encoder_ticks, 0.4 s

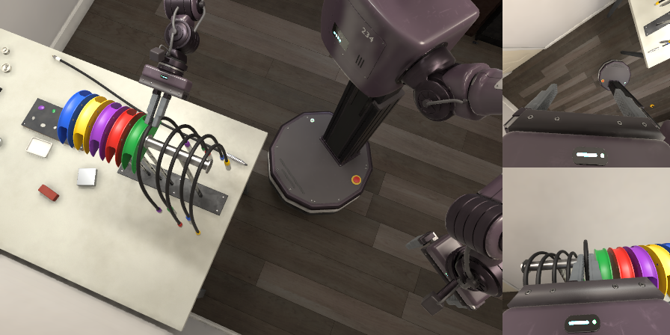R joints 53 60 -52 114 -29 -18 81, 623 -114 1299, 77 54 -35, 57 -82 0, 8. L joints 12 145 -13 100 -84 53 90, 326 498 1413, 0 0 -100, 0 -100 0, 110. Torso joints 931. Base. Camera 634 339 2220, -15 -24 -96, -84 54 0
2654,2725,1458,3343,1716,1839,2975,8,2189,3692,1897,3189,1095,2650,3076,110,931,0,0,2048

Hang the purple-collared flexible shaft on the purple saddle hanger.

2719,2748,1471,3294,1644,1909,3007,0,2187,3695,1897,3186,1093,2653,3072,110,929,0,0,2048
